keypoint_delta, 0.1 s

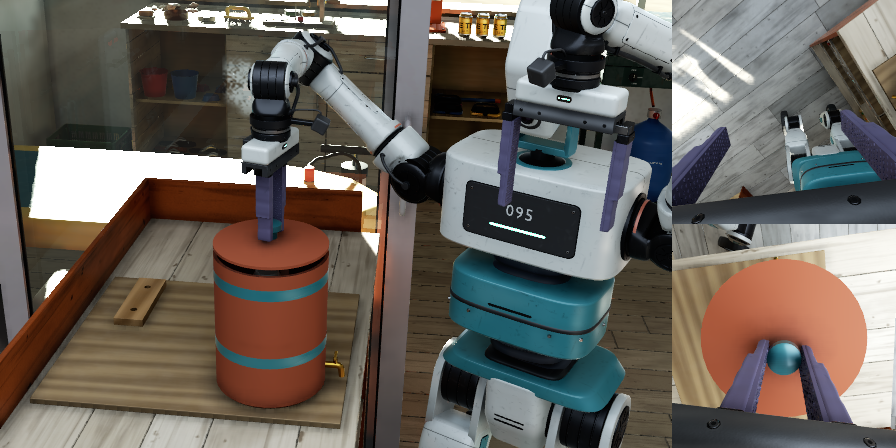R -92 628 1402, 0 100 0, -36 0 -93, 35. L 300 444 1083, 0 100 0, -84 0 55, 128. Base. Camera 945, 1 40 92, 100 -3 0

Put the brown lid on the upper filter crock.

R500507500487499467513499533 L500500500 B500500500
